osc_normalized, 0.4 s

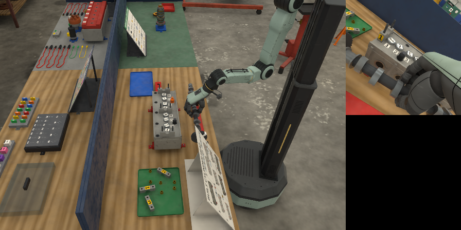R 469 325 152, -4 2 -100, 95 30 -3, 14, tips 20 41 148, 30 74 150, 7 74 149, -14 51 68. Base. Camera 346 1549 1247, 15 -73 -67, -98 -22 2

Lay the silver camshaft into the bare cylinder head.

[0.332, 0.105, 0.286, 0.007, 0.001, -0.012, 0.99, 0.000, 0.000, 0.000, 0.000, 0.000, 0.000, 0.000, 0.000, 0.000, 0.000, 0.000, 0.000, 0.000, 0.000, 0.000]
